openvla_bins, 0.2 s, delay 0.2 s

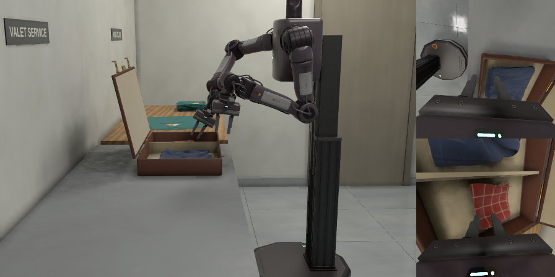R -64 -20 2413, -49 85 18, -87 -48 -11, 26. L 60 -35 1953, -13 95 29, -99 -12 -7, 40. Base. Camera 571, 0 -98 -21

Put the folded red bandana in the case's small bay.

129 116 126 128 130 120 61 128 128 128 128 128 128 93 128 128 128
